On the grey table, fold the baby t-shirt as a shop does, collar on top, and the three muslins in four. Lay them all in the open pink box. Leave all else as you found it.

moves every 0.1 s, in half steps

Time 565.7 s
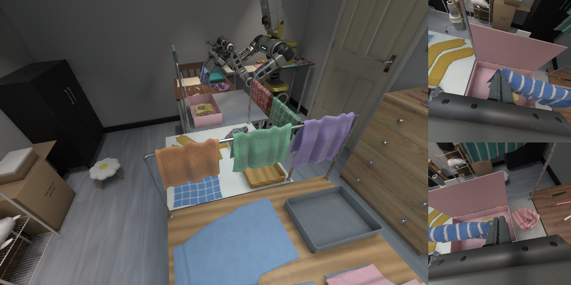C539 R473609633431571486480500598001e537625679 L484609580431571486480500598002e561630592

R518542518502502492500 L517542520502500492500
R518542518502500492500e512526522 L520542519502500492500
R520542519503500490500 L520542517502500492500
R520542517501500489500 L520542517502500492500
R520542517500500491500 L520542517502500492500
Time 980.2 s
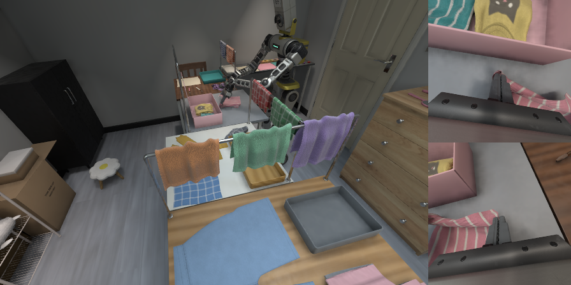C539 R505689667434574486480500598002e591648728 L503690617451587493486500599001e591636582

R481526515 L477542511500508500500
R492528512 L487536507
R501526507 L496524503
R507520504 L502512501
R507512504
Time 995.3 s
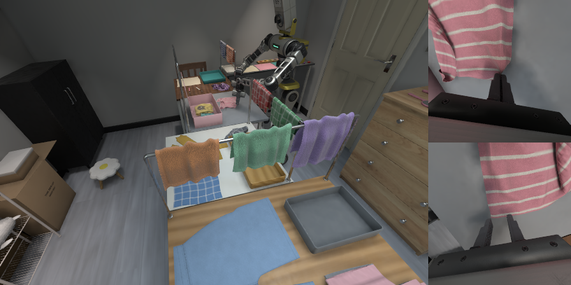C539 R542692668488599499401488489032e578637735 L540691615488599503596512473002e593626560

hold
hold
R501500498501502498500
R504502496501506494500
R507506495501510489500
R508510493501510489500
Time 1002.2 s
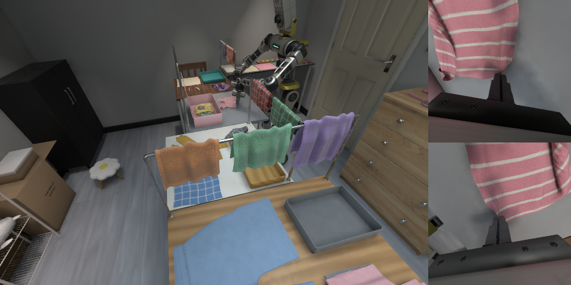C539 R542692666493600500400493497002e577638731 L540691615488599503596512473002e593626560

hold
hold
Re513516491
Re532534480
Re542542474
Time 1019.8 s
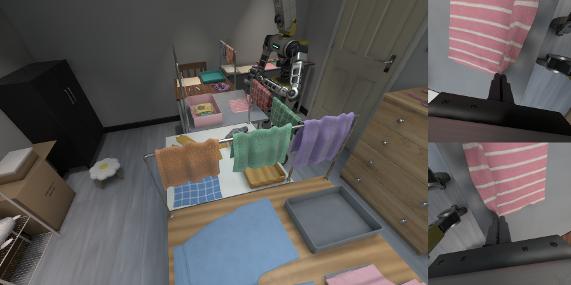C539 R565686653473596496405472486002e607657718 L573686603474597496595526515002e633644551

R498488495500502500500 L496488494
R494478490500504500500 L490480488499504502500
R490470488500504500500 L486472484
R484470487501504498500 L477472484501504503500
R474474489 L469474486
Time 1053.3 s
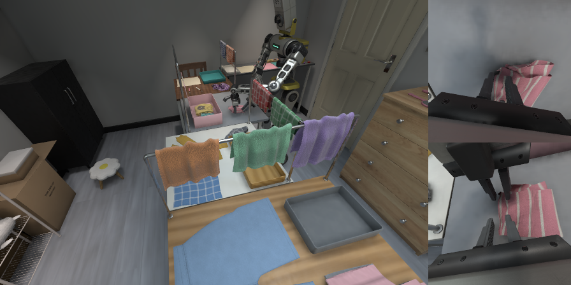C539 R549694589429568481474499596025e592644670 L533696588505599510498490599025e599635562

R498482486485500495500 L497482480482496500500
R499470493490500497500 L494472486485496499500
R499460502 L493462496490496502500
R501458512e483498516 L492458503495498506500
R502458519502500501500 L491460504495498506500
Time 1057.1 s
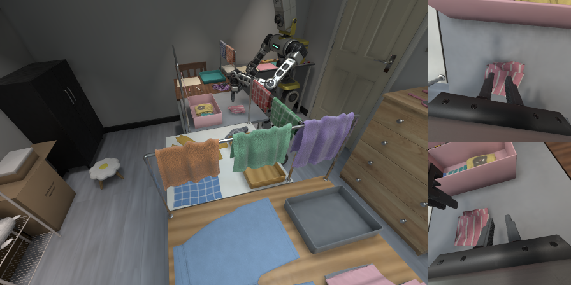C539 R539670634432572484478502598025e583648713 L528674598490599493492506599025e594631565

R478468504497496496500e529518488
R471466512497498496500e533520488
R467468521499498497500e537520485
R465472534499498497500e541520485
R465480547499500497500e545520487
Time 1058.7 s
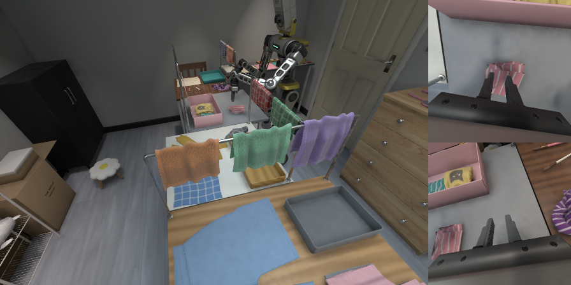C539 R522662665437576487480500598025e608658706 L528674598490599493492506599025e594631565

hold
hold
Le507520522
L499500502e512536542
Le516538548
L500500500e513534549
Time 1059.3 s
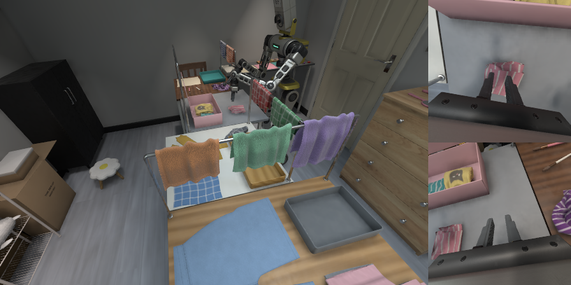C539 R522662665437576487480500598025e608658706 L528673598490599493492506599025e596637572

Le512530551
Le511526553
Le510520555
Le507512539
hold
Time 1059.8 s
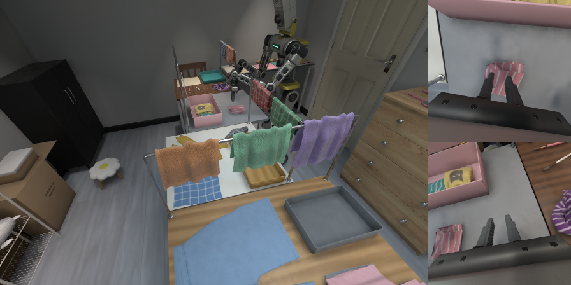C539 R522662665437576487480500598025e608658706 L528673598490599493492506599025e599643585

hold
L503502504497500501507
L504504509
L509508518497502501500
L511510523496502503500
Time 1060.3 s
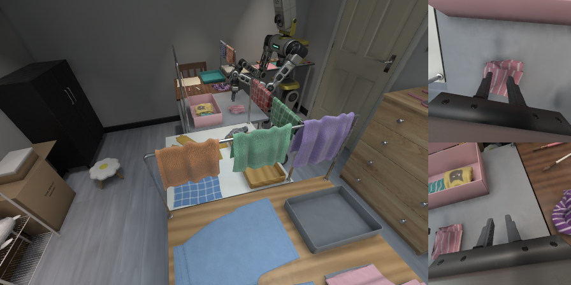C539 R522662665437576487480500598025e608658706 L529675601489599491493508599032e600644587

L513514527496502504500
L514516530
L514518530496502503500
L515520528
L516522526497502501500
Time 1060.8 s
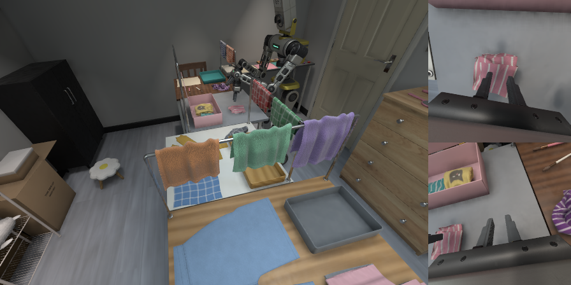C539 R522662665437576487480500598025e608658706 L533680609487598488494511599032e604648590

L514522525
L513524522
L512526522498502499500
L512526520
L512524517
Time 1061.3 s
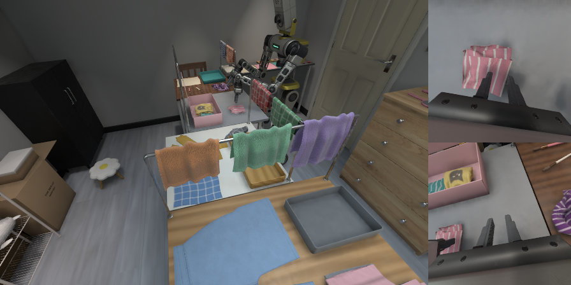C539 R522662665437576487480500598025e608658706 L537687615487598487496513599032e608650593

L508518511
L504512506
L501506503
hold
hold
L500504500
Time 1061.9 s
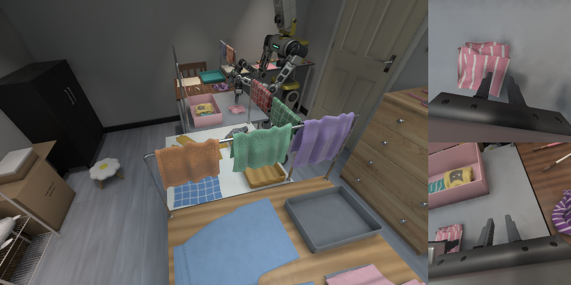C539 R522662665437576487480500598025e608658706 L538689616487598487495513599032e609650594

L502510501
L502516501
L502520501
L501522503
L501524503
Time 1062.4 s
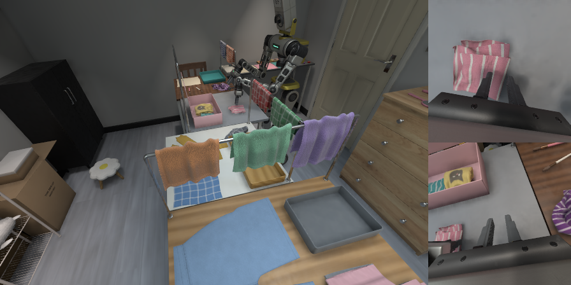C539 R522662665437576487480500598025e608658706 L538693617487598487495513599032e610651594

L501524503
L501522503
L501518503
L499512502
hold
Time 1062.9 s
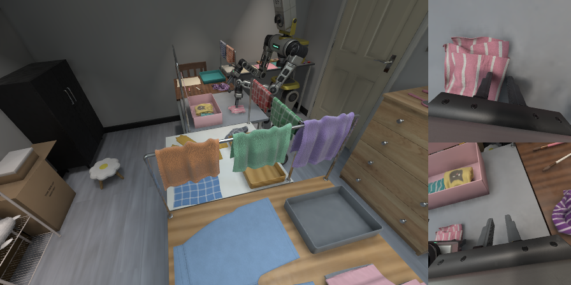C539 R522662665437576487480500598025e608658706 L538699617487598487495513599032e611651595

hold
L499502497499500502497
hold
L500504496
L500504496498500499497
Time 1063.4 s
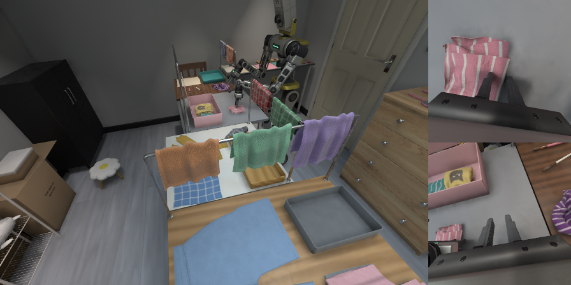C539 R522662665437576487480500598025e608658706 L538699617486598487496513599029e611652595

R500500500 L499504493
L499504493500500500497
L500504491
L500504491498500499497
hold
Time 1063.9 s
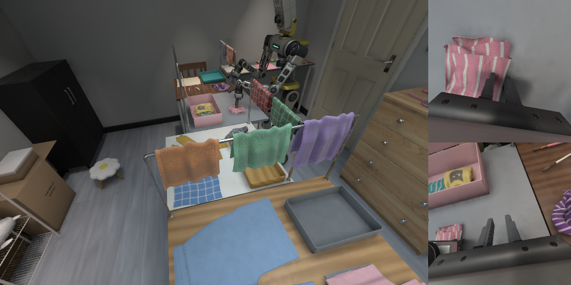C539 R522662665437576487480500598025e608658706 L538699616486598487496512599021e611652594

L499504493498500499497
hold
L501504494499500502497
hold
L500504496498500499497
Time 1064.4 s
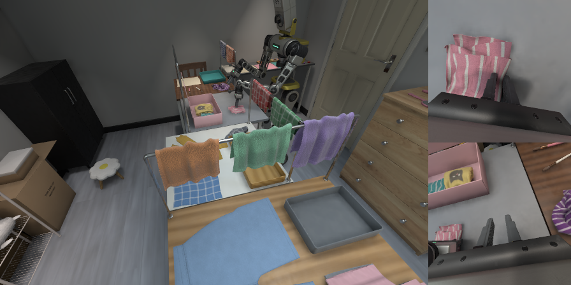C539 R522662665437576487480500598025e608658706 L538699616486598487496512599016e611652594

hold
L499504497498500499497
hold
hold
hold
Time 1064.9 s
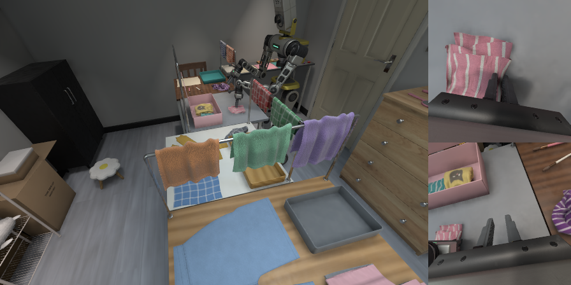C539 R522662665437576487480500598025e608658706 L538699616487598487496513599011e611652594

L501504498500500500496
hold
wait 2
L501504498498498499497
hold
hold
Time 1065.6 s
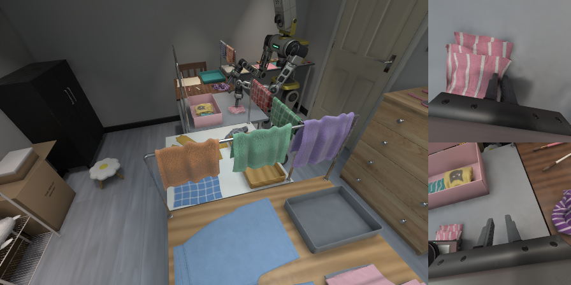C539 R522662665437576487480500598025e608658706 L538699616487598487495513599010e611652594

L499500497
L500496496500502500500
L500486496
L502476496501500503500
L498466495503500504500
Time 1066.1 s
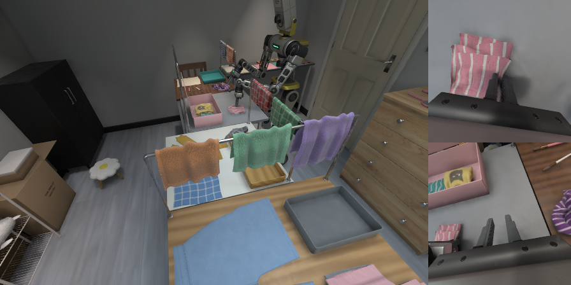C539 R522662665437576487480500598025e608658706 L538695614486598487496512599010e611652593

L498462490503500504500
L498456486503500504500
L497454483504498504500
L495452479504498506500
L491454478503498508500
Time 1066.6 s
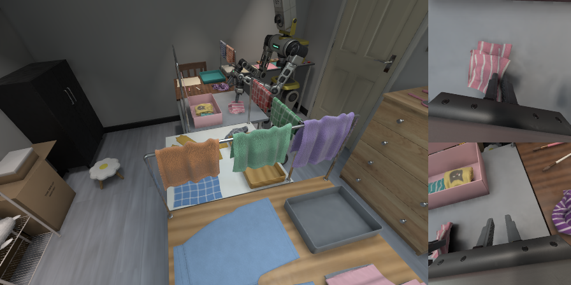C539 R522662665437576487480500598025e608658706 L537683610481598490494509599010e611652590

L489454477504498509500
L489454477505496507500
L488454478504496506500
L488456480503498508500
L486454479504498509500
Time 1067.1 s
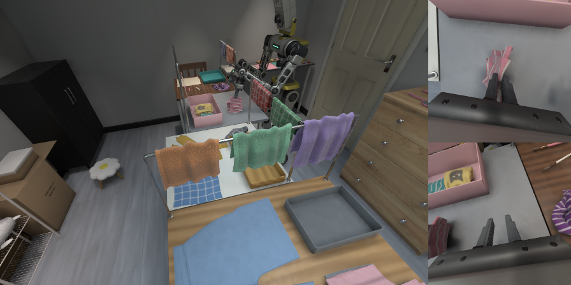C539 R522662665437576487480500598025e608658706 L534670604473596494491504600010e610650586

L485454477504496509500
L481456479503496508500
L479456480503496508500
L477460484501496507500
L473462486499496506500
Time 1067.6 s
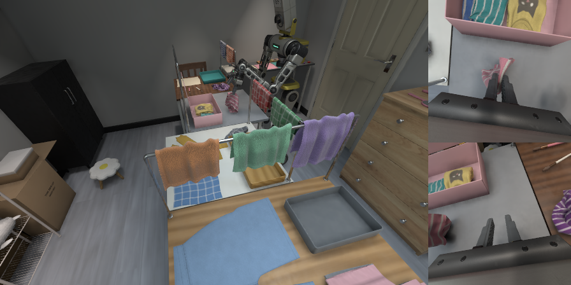C539 R522662665437576487480500598025e608658706 L528658598466594495487501599010e605647584

L470464489500496504500
L466466487500496504500
L465470489499498506500
L467472490500498504500
L472478493500498504500
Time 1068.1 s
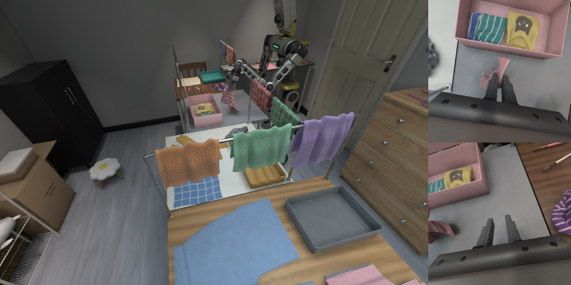C539 R522662665437576487480500598025e608658706 L519649595462592493484501599010e597641583

L478486495
L484492496499498502500
L489494499
L496496500500500500497
hold
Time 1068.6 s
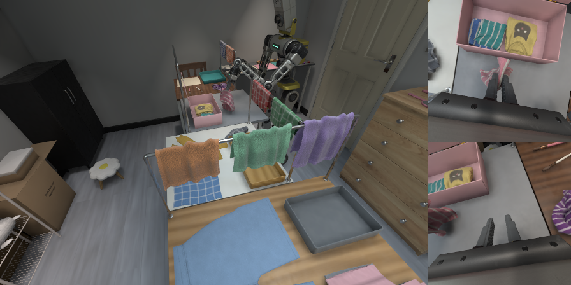C539 R522662665437576487480500598025e608658706 L516647595461592493484501599010e594639584

hold
hold
hold
hold
hold
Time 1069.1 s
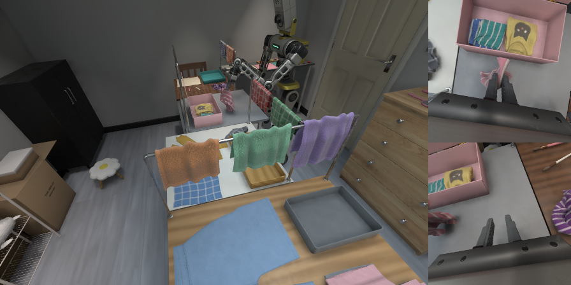C539 R522662665437576487480500598025e608658706 L516647595461592493484501599010e594639584

hold
hold
hold
hold
hold
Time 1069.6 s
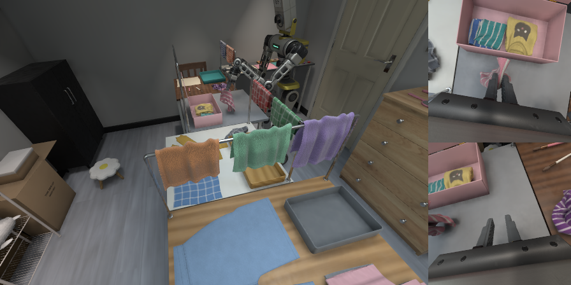C539 R522662665437576487480500598025e608658706 L516647595461592493484501599010e594639584

hold
hold
hold
hold
hold
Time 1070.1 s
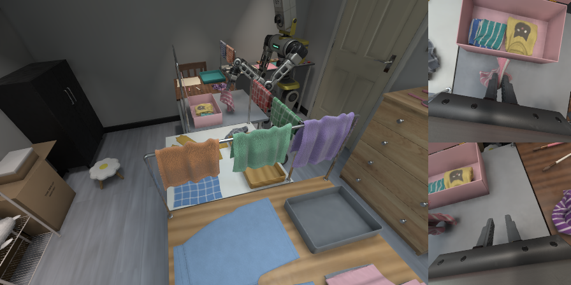C539 R522662665437576487480500598025e608658706 L516647595462592493484501599010e594639584

hold
hold
hold
hold
hold
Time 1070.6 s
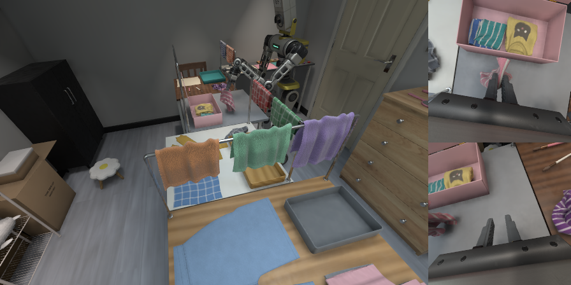C539 R522662665437576487480500598025e608658706 L516647595461592493484501599010e594639584

hold
hold
hold
hold
hold
hold
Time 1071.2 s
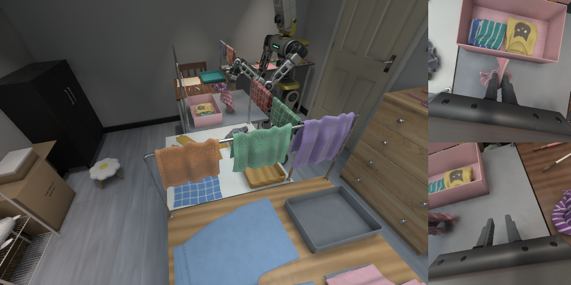C539 R522662665437576487480500598025e608658706 L516647595461592493484501599010e594639584

hold
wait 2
B495500500
B483500500
B469500500
B461500500
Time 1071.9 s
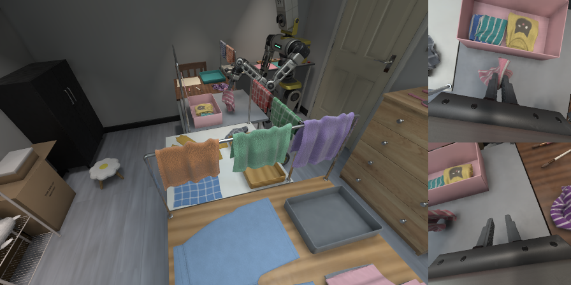C539 R529663666437577487480500598025e615658707 L523648596462592493484501599010e601639585

B464500500
B477500500
hold
R496504500501500498500
hold
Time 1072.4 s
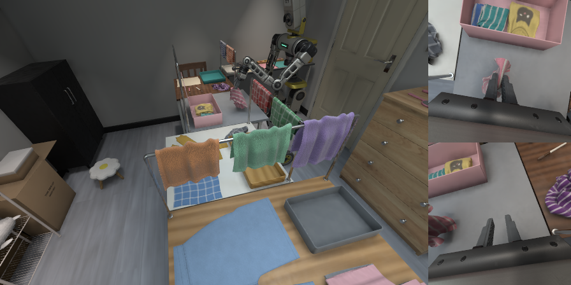C539 R539662668437577487480500598025e625658710 L533647598461592493484501599010e611639587

hold
hold
hold
hold
hold
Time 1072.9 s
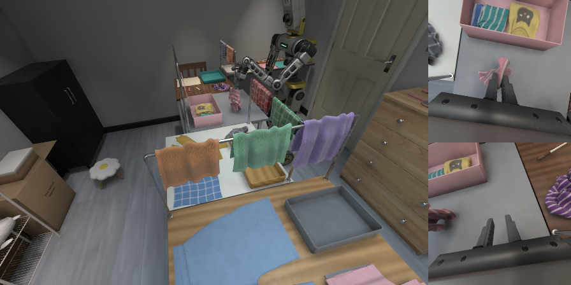C539 R539662668437577487480500598025e625658709 L533647598462592493484501599010e611639587

hold
hold
R500500500500500500540
R501500498499498502540 L500498500500502500500
R500500496499496502540 L500498500500506500500
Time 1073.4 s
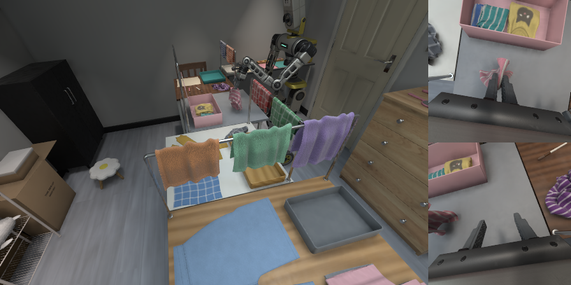C539 R539662668437576486479500598065e625658710 L533647598461592493484501599010e611639587

R501502494498494504530 L500496500500508500500
R500502491497492505500 L499496502500510500500
R500500491499490506500 L499494502499514502500
R501502489498488508500 L499494502499516502500
R503502486496486507500 L499492502499518502500
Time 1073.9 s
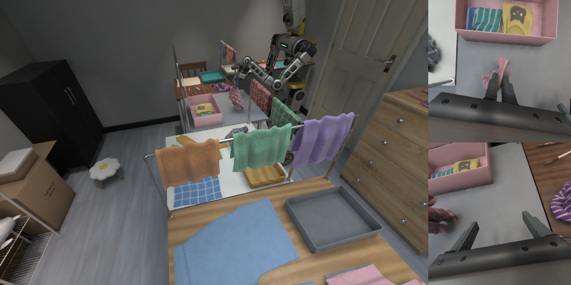C539 R539663666434573480471500596095e627658713 L533646599460592497496501600010e611638585

R502502483495484509500 L499490502497522501500
R500502482496482512500 L499490502498524499500
R500502482495482511500 L500490504500526500500
R500502482495480511500 L500492504499526502500
R502502483495482511500 L499492502497526501500
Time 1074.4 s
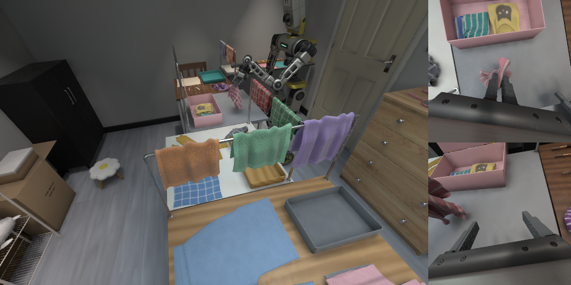C539 R540663661432565465455501589095e629658719 L533643599460591505519503598010e611637582

R502502483495482509500 L499492502497526501500
R500502482495482509500 L499492502497526501500
R500500482495482509500 L499494502497526501500
R501500485495482509500 L500496504497526501500
R501500485494484508500 L500496504499526502500
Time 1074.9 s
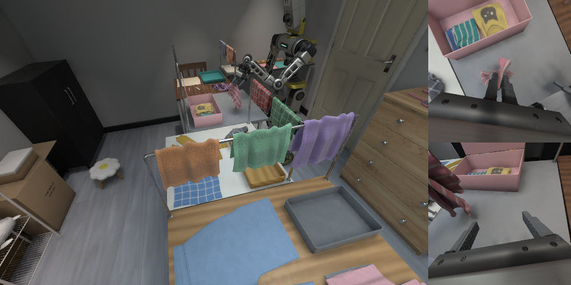C539 R540663656434557451440500580095e629657725 L533642600461591513543506590010e610635579

R501502485494484508500 L499498502499526502500
R501502485496484507500 L499498502497526501500
R501500485495484506500 L499498502497526501500
R500498487495484506500 L499500502497526501500
R500498487495484506500 L499502502496526503500
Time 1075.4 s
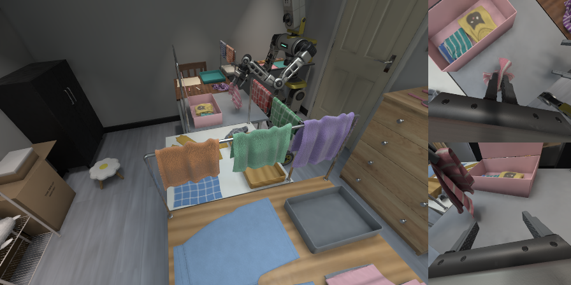C539 R540663652440549437428499569095e626654732 L532641601465591521566508575010e609633575

R502500487495486506500 L501500503496526503500
R502502487495486506500 L501500503497526501500
R500500487495484506500 L499500502497526501500
R500500487496484504500 L499500502496526503500
R501500489494486504500 L499500502496526503500
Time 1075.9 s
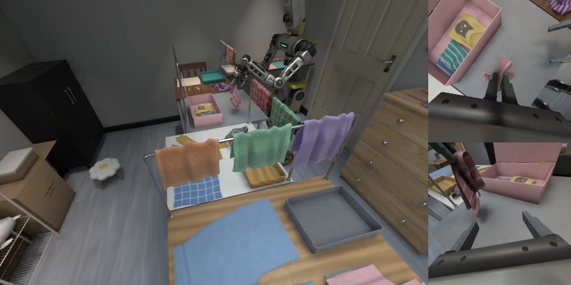C539 R540664648446544428419499559095e622651737 L532641601468591526581512558010e608631573

R502500487494486504500 L499500502497526501500
R502500487494486504500 L499498502497526501500
R501498489493486505500 L499500502495526502500
R501500489494486504500 L501500503495526502500
R501500489494486504500 L501500503496526503500
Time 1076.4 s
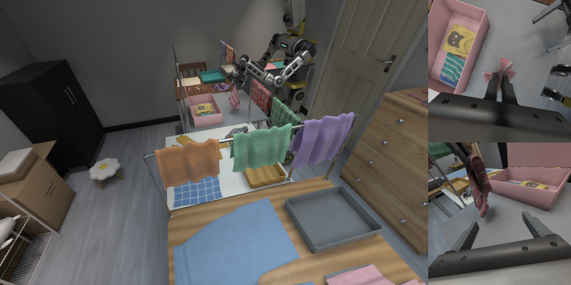C539 R541664645455537419412499548095e615647742 L532641602474592529593515535010e607628572

R501500489494486504500 L499500502496524503500
R501500489494488504500 L499500502496524503500
R500500491495488502500 L499500502496526503500
R500500491495488502500 L499500502496526503500
R500500491495488502500e483492498 L500500500495526502500
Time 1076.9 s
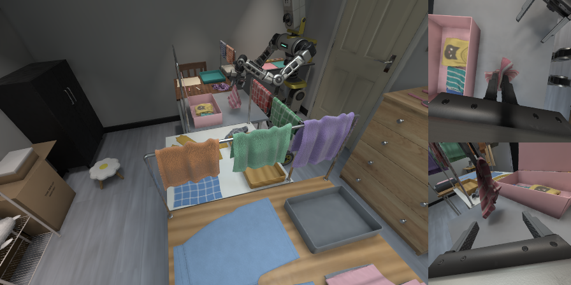C539 R541664642464531412407499538095e610644743 L532641602480593532598518511010e605625571

R501500489495488502500e487496495 L500500500495526502500
R500500491495488502500 L499500502496524503500
R502498492495490502500 L501500503496520503500
R501498494496492500500 L500500500496518503500
R500500496496492500500 L500498500496516503500
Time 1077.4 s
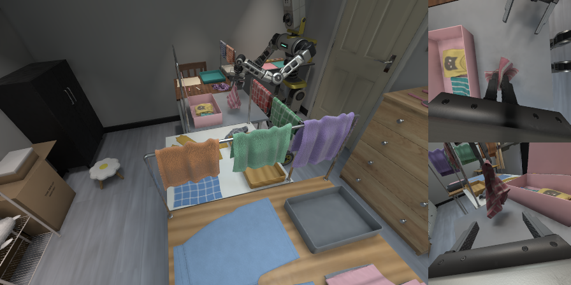C539 R541664640473527408404499528095e608644740 L532641603484594532597520488010e603622570

R500498496496494500500 L500500500497514501500
R501500498497496501500 L500500500497512501500
R501502498500496500500 L499500502497510501500
R501502498500496500500
L500500500500502500500
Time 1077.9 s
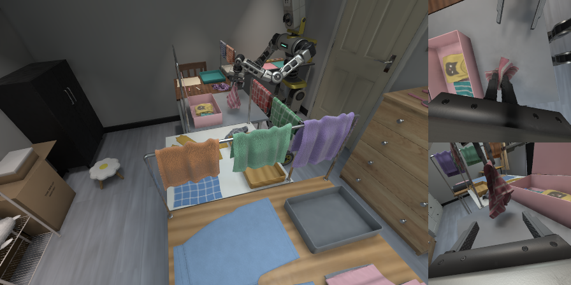C539 R541664639477524406403500523095e608645738 L532641603487594531595521478010e602621570

R500500500
hold
hold
hold
hold
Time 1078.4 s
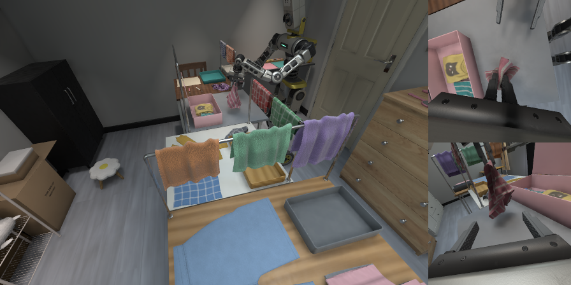C539 R541664639478524406403500523095e608645738 L532641603487594531595521478010e602621570

hold
hold
hold
hold
hold
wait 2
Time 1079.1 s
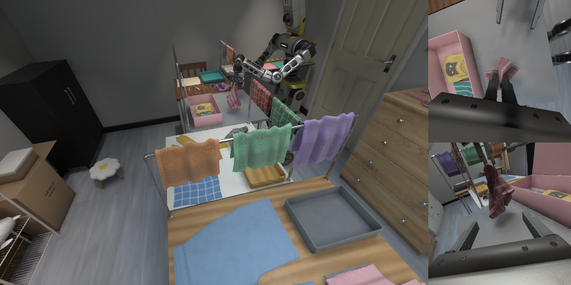C539 R541664639477524406403500523095e608645738 L532641603487594531595521478010e602621570

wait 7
R499498497500502500500 L500500500500498500500
R498498495 L498500499500494500500
R498498490500504500500 L498498499501490498500
R496496487500508500500 L500498500501486498500
R494494486500508500500 L502500501500482500500e504498488
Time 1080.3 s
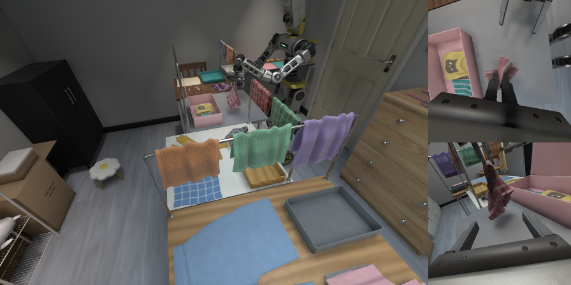C539 R540663637474524407404500527095e607645738 L532641603485594531597520485010e603621570

R494494486500508500500 L500502500498480499500
R496496485500508500500 L498500499501482498500
R496496485500508500500 L499500502501482498500
R495494484500510500500 L500500500501480498500
R495494484500510500500 L502500501499480497500
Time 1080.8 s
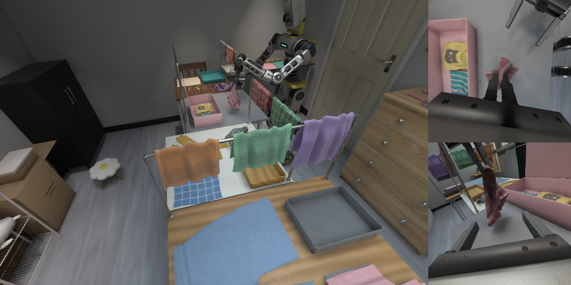C539 R539662633466524409406500535095e606645736 L532641603481594527598519503010e604622569

R495496484500508500500e491498495 L502500501498482499500
R495494484500508500500e492500494 L500500500500482500500
R496494485500508500500e496504489 L498500499501482498500
R496496487500508500500 L500500500501484498500
R496498491 L500500500500488500500
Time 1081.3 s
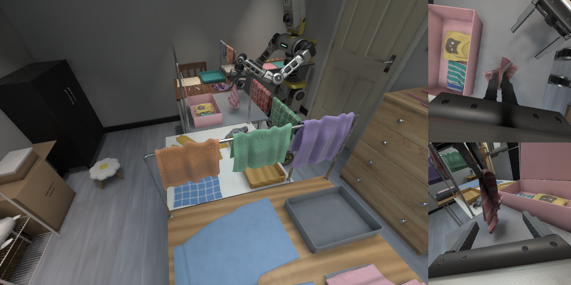C539 R538660629459524412409500542095e605646734 L532641603478595524596517520010e604623570

R498498495500504500500 L500500500500492500500
R499498497
hold
hold
hold
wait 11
